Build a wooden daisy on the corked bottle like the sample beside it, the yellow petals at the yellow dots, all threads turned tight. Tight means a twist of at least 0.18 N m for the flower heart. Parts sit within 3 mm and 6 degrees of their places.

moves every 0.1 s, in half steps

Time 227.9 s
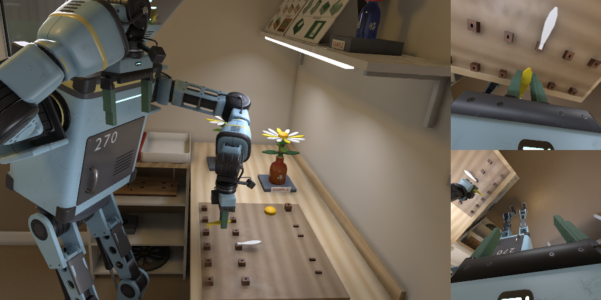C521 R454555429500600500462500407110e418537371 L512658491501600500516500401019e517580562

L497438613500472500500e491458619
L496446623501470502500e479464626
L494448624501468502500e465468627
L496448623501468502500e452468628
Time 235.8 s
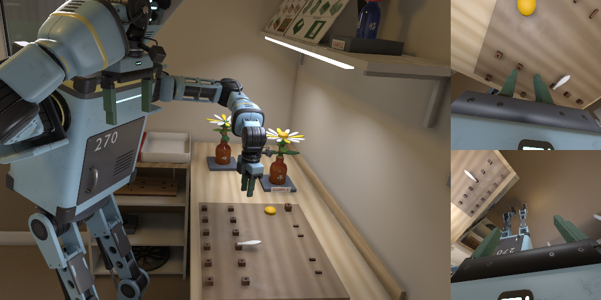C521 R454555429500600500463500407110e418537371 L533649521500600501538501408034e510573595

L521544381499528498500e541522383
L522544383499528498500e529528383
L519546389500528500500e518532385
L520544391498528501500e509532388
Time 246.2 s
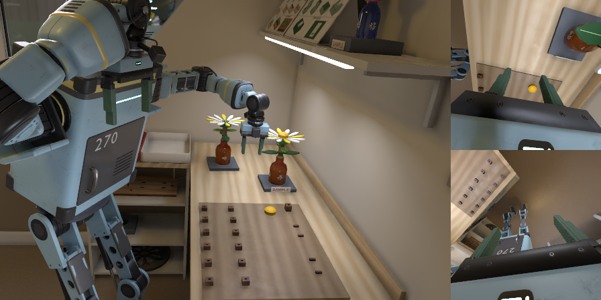C521 R454555429500600500463500407110e418538371 L541634581499600500600501506059e479567631

L556566402500542500500e591518433
L554568403497542499500e585520427
L554570406499542498500e576526423
L550580411499542498500e568536418
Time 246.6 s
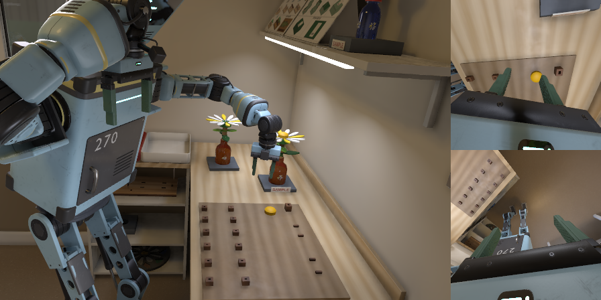C521 R454555429500600500463500407110e418538371 L552649560499600500597501474059e498572615

L549578413499540498500e561538413
L543576424499534498500e550540415
L531570447500524500500e532536432
L518560471500516500500
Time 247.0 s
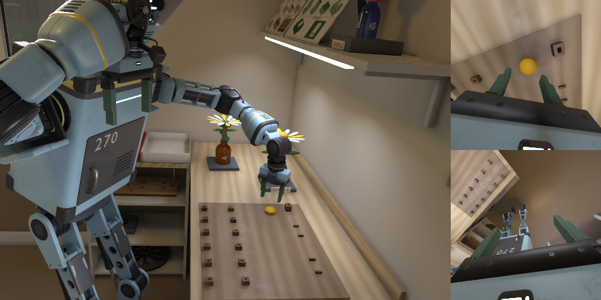C521 R454555429500600500463500407110e418537371 L560665545499600500588501453059e508581597

L507538489
L502520496499502498500
hold
hold
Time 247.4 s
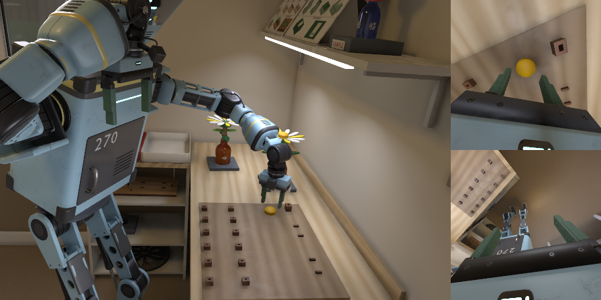C521 R454555429500600500463500407110e418537371 L560669544500600500587500451059e509584593

hold
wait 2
L500510504
L502524508
L502536508
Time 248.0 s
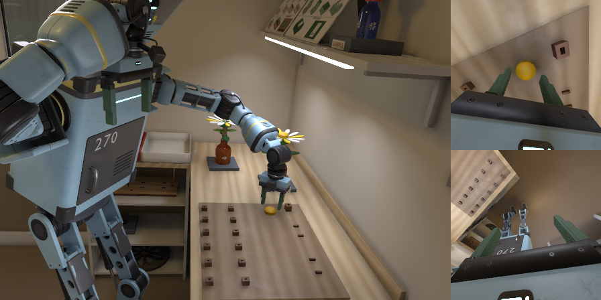C521 R454555429500600500463500407110e418537371 L561672545500600500588500452059e509585593

L502538503
L501530502
L500518500
hold
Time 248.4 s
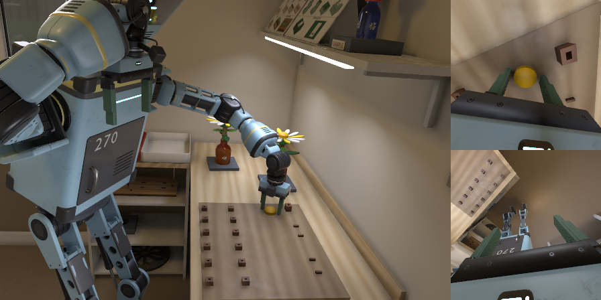C521 R454555429500600500463500407110e418537371 L561678546500600500588500452059e509588591

hold
L500500500500500500475
hold
hold
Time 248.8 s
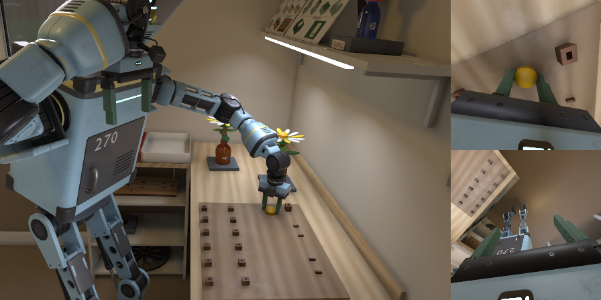C521 R454555429500600500463500407110e418537371 L561678546500600500588500452045e509588591

hold
hold
hold
L500482500
L498458504500496500500
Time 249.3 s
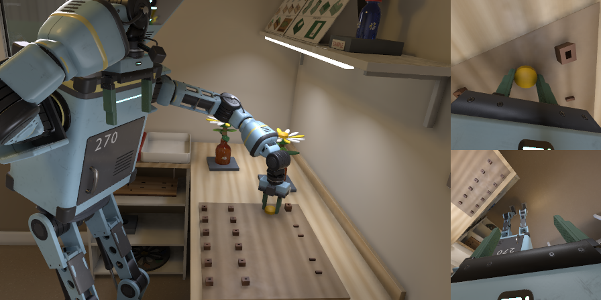C521 R454555429500600500463500407110e418538371 L561675546500600500588500452044e509588592

L492426518500486500500e491456540
L482406536500474500500
L474396550500464500500
L467398563500458500500
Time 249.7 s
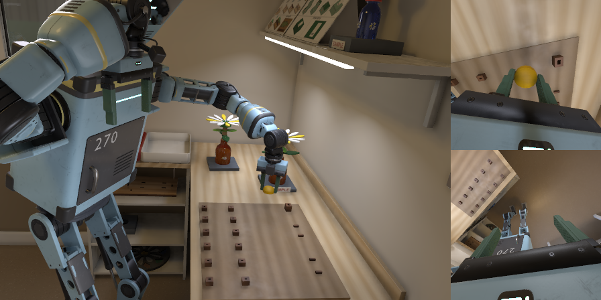C521 R454555429500600500463500407110e418537371 L558658552501600500595499467044e505578604

L464402572501454502500
L459408577501452502500
L455416585501450502500
L452422588500450500500
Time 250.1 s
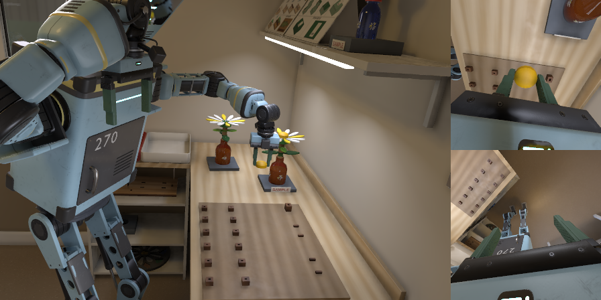C521 R454555429500600500463500407110e418537371 L548636572500600500600500506044e492570620

L451430594500450500500
L448438598501450502500
L448446600501452502500
L447452603500452500500
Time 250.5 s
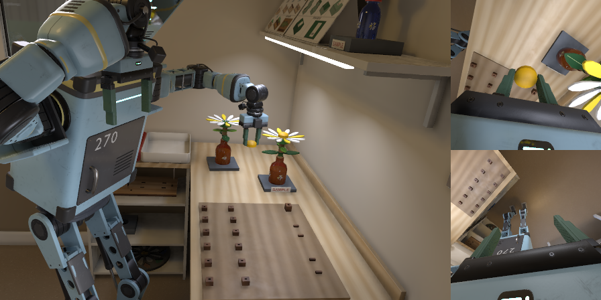C521 R454555429500600500463500407110e418537371 L537623593500600500591500542044e474566633

L445458604500452500500e410498541
L446464606501452502500e412502531
L444470607501452502500
L442474611501454502500
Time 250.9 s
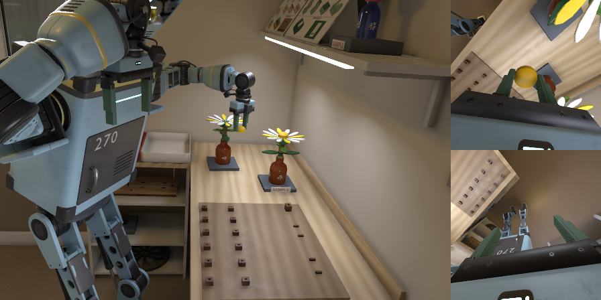C521 R454555429500600500463500407110e418537371 L526616616500600500570500571044e455565641

L442478611500454500500
L444482610502456499500
L444486610503456501500e433504504
L442490611501456502500e443506501
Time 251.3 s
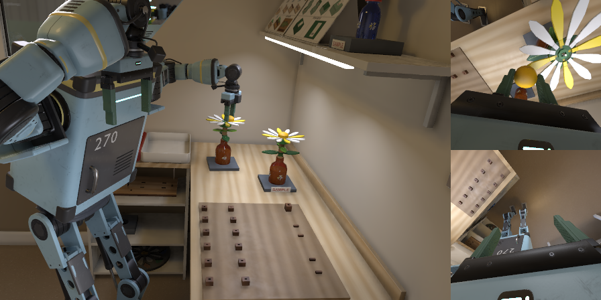C521 R454555429500600500463500407110e418537371 L514612640500600500543500590044e438565643

L447494603500460500500e451504499
L451498594502464499500e460500498
L462504573502472499500e471500498
L474512550501482502500
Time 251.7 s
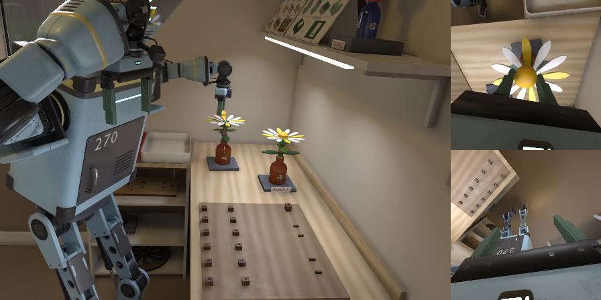C521 R454555429500600500463500407110e418537371 L504613659500600500520500598044e429565643

L487514526501490502500
L498510508
L500506500
hold
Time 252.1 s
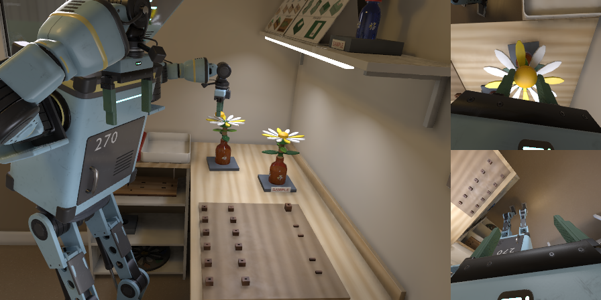C521 R454555429500600500463500407110e418537371 L503615661500600500517500599044e428565643

hold
hold
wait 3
L513502499
L525506499
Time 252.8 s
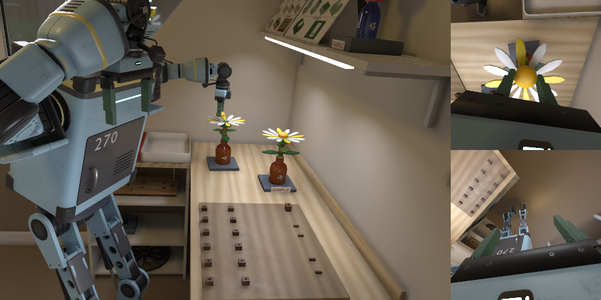C521 R454555429500600500463500407110e418537371 L504615661500600500517500599044e429565643

L534510499
L536512498
L527512498
L513514499
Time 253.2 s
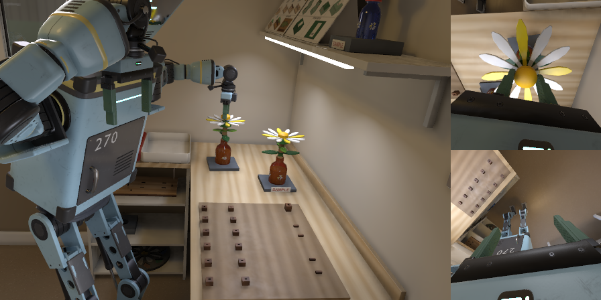C521 R454555429500600500463500407110e418537371 L511618660500600500517500598044e436565643

L504512500
L502510499
L500506500
hold
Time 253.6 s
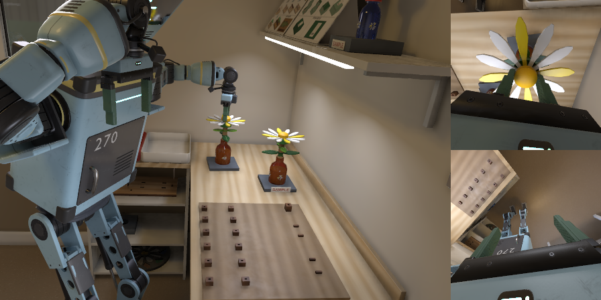C521 R454555429500600500463500407110e418537371 L512620660500600500517500599044e436565643

hold
hold
L501498502500526500506
L501498502500558500500e500504500
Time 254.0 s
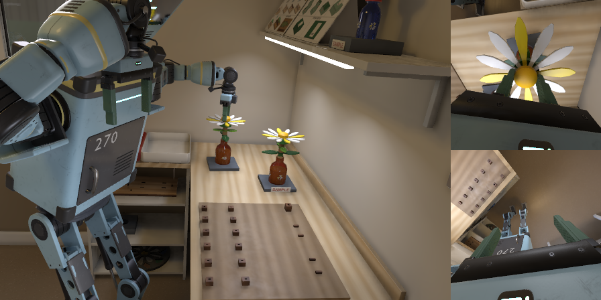C521 R454555429500600500463500407110e418537371 L512620660500600499530501595044e436565643

L501500502500588500500
L501500502499608498500
L501500502499616498500e500502500
L503500501499618498500
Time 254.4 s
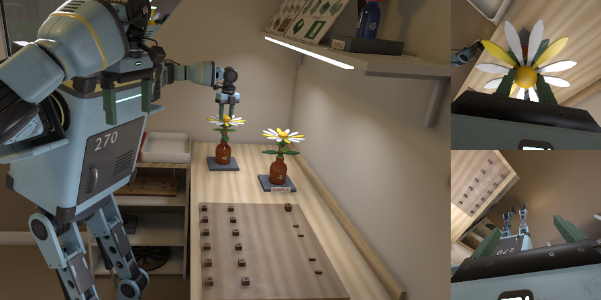C521 R454555429500600500463500407110e418537371 L512620661500600500589500546045e436566643

L503500501500620500500
L502500499497620499500e500502500
L502500499497620499500
L502500499497620499500
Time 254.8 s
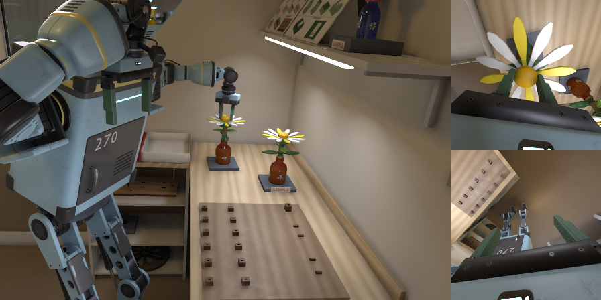C521 R454555429500600500463500407110e418537371 L512620661500600500592500461045e436566643

L502500499498620501500e504502500
L503500498498618501500
L501500497497618499500
L501500497497620499500e498500501
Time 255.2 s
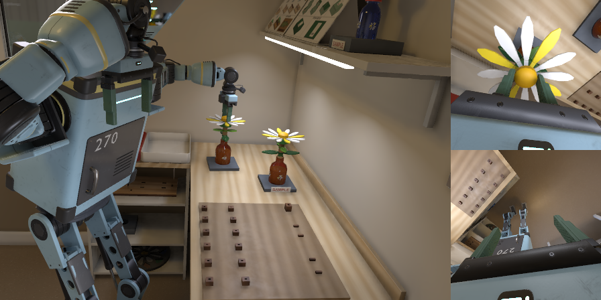C521 R454555429500600500463500407110e418538371 L512620660500600501529501404045e437565643

L501500497497620499500
L501500497497620502500
L498500497497620502500e497502499
L498500497496620500500
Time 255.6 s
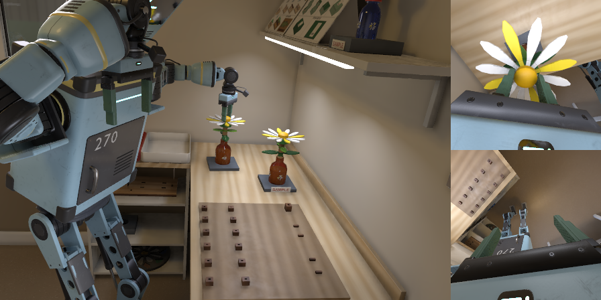C521 R454555429500600500463500407110e418537371 L512620660500600501445501417045e437565643

L498500497496620500500
L497500499497620502500e502502499
L497500499497620502500
L497500499498620501500
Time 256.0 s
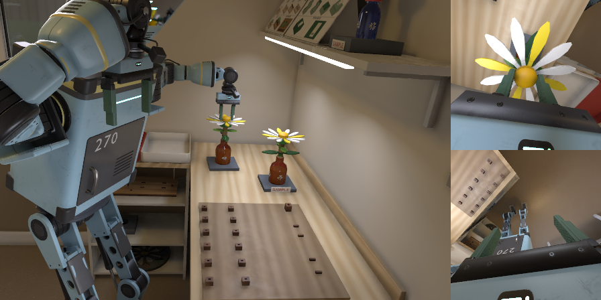C521 R454555429500600500462500407110e418538371 L512620660501600500400501491045e436565643

L497502499498618501500e498500501
L497502499499618503500
L498502501499620503500e500502500
L498502501499618503500
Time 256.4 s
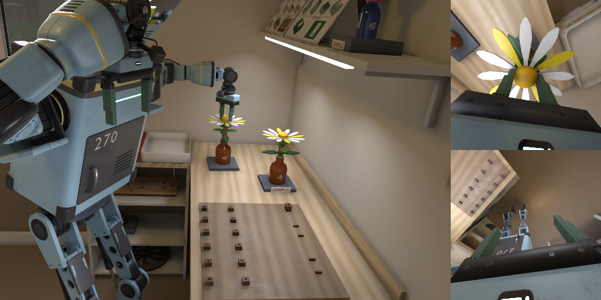C521 R454555429500600500463500407110e418537371 L512620660501600500422501562045e436565643

L498502504498598501500
L499502503500574500500
L499502503500540500500
L500502500501514502500
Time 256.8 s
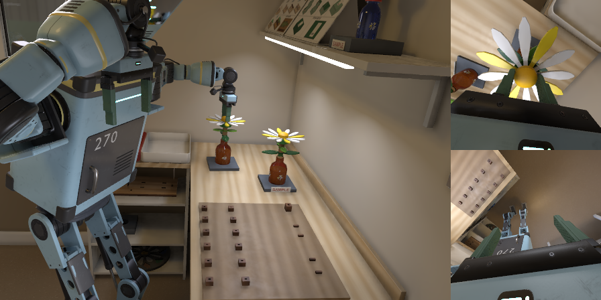C521 R454555429500600500463500407110e418537371 L512620660500600499467501594045e436565643

hold
hold
L499502503500500500510
L499502503500500500508
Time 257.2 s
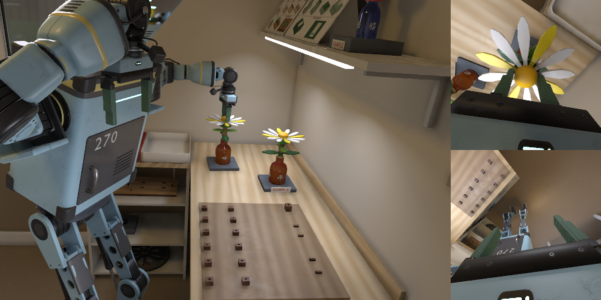C521 R454555429500600500463500407110e418537371 L512620660500600500467500595054e436565643

hold
hold
L501498497500494500500
L502500499500472500500e502508499
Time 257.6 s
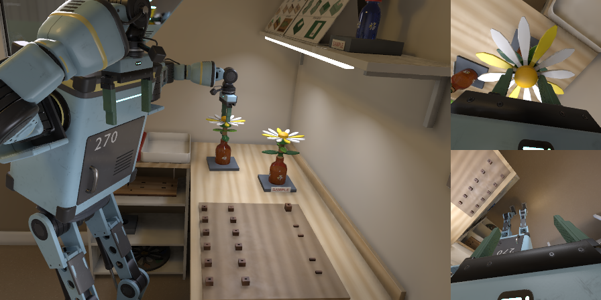C521 R454555429500600500463500407110e418537371 L512620660500600500463500593053e436565643

L500500500502446499500
L500500500503416501500
L500498500503392501500e500500500
L500500500502382499500
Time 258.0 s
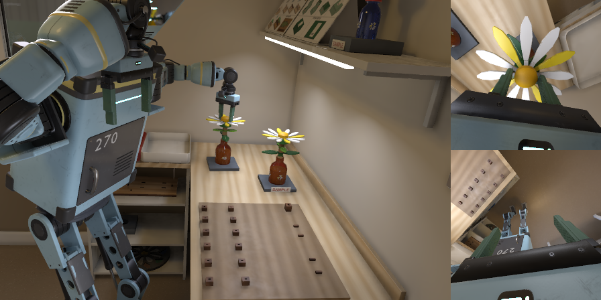C521 R454555429500600500463500407110e418538371 L512620660500600500414500551053e436565643

L500500500502382499500
L500500500500382500500e503502501
L500500500500380500500
L500500500503380501500
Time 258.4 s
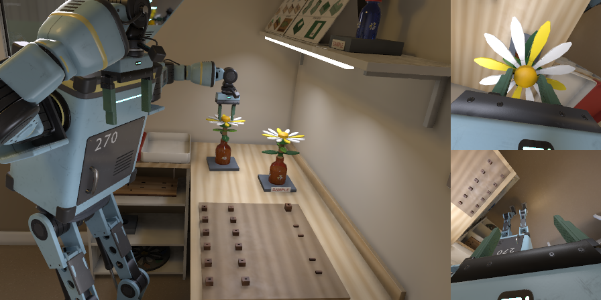C521 R454555429500600500463500407110e418537371 L512620660500600500406500466053e436565643

L500500500503380501500e500502500
L502500499502380499500
L501502502502382499500
L501500502503380501500e504502500
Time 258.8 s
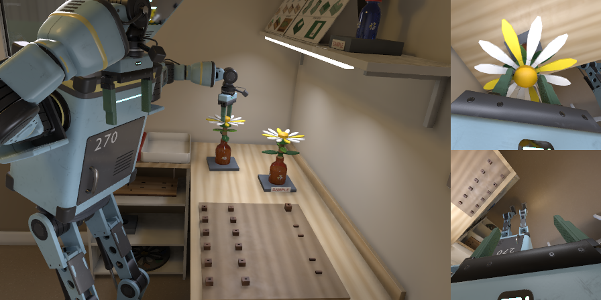C521 R454555429500600500463500407110e418537371 L512620660500600500466500406053e436565643

L500500500501382502500
L500500500502382499500
L500500500502382499500e498502501
L500500500502380499500
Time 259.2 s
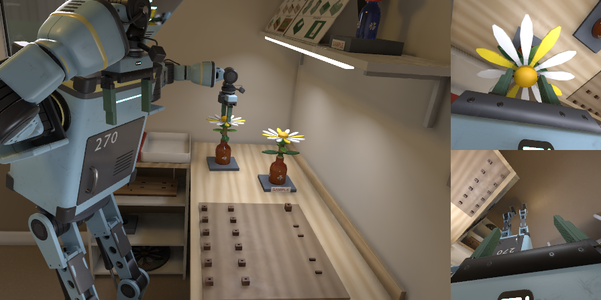C521 R454555429500600500463500407110e418537371 L512620660500600500550500413053e436565643

L500500500502380499500e500504500
L500500500503380501500
L500500500502382499500
L500500500502380499500e500502500
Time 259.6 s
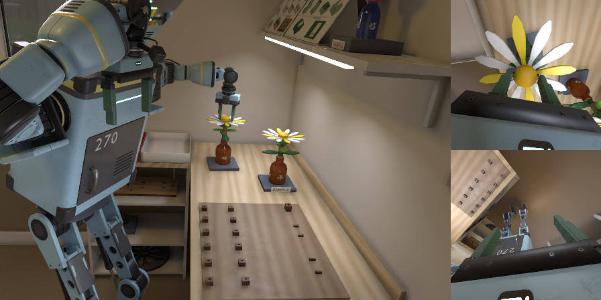C521 R454555429500600500463500407110e418538371 L512620660500600500599500484053e436565643

L500500500500380500500
L502500499502382499500
L500500500502382499500e498502501
L500500500502380499500
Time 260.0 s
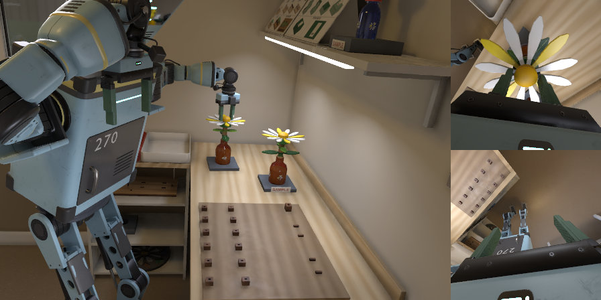C521 R454555429500600500463500407110e418537371 L512620660500600500576500565053e436566643

L500500500502384499500e503504501
L500502500501402502500
L500500500500426500500
L500498500502460499500
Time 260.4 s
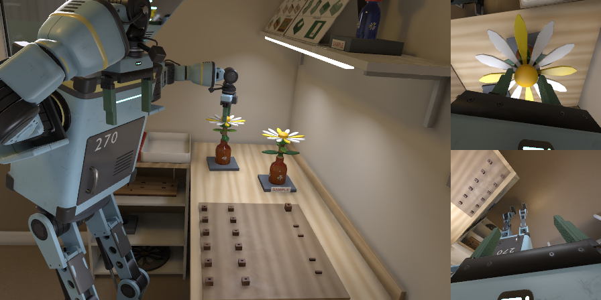C521 R454555429500600500463500407110e418537371 L512620660500600500521500598053e436566643

L498500501500486500488
L500500500
hold
hold
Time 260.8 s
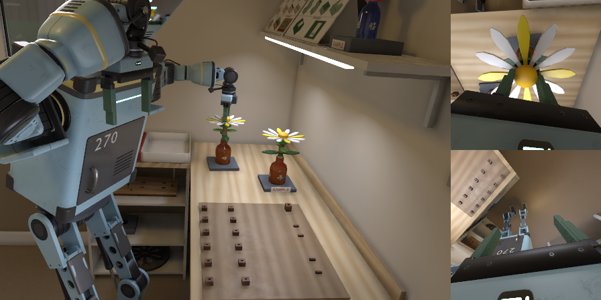C521 R454555429500600500463500407110e418537371 L512620660500600500518500598044e436566643

L500500500500506500500
L500500500500526500500
L500500500500552500500e500504500
L500500500500580500500
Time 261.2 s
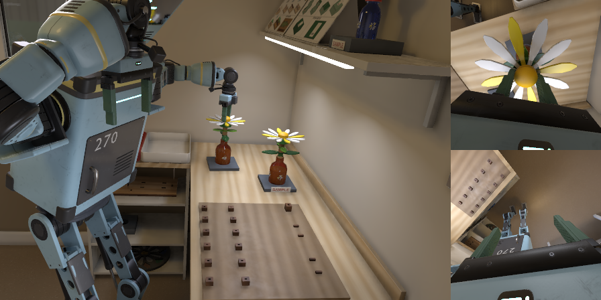C521 R454555429500600500463500407110e418537371 L512620660500600500544500590044e436566643

L500500500497602499500
L500500500497610499500e500502500
L500500500498612501500
L502500499498614501500
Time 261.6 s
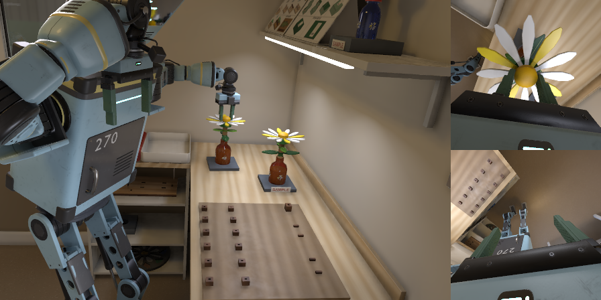C521 R454555429500600500463500407110e418538371 L512620660500600501595500530044e436566643

L500500500498616501500e503502501
L499500498497614502500
L499500498497612502500
L500500500498614501500e500500500
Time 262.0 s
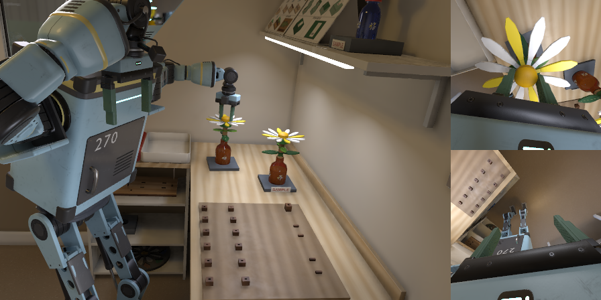C521 R454555429500600500463500407110e418537371 L512620660500600500586500449044e436565643

L500500500498614501500
L500500500498614501500
L500500500498612501500e500502500
L500500500498614501500
